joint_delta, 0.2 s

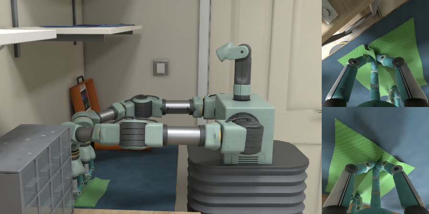R joints 92 4 -101 48 -112 99 18, 636 -42 15, 1 0 -100, -100 7 -1, 2, tips 0 -11 146, 6 6 146, -6 5 146. L joints 94 12 -108 51 -105 95 5, 647 116 15, 1 -1 -100, 100 -7 1, 2, tips 0 9 146, 6 -7 146, -6 -7 146. Torso joints 312. Base. Camera 315 1476 643, 1 -98 -21, -100 -1 0

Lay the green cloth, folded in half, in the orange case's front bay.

R498499499498503505497498t500514494i499498499m501498499 L498500499501501502500498t500488494i499503499m501503499 B500500500
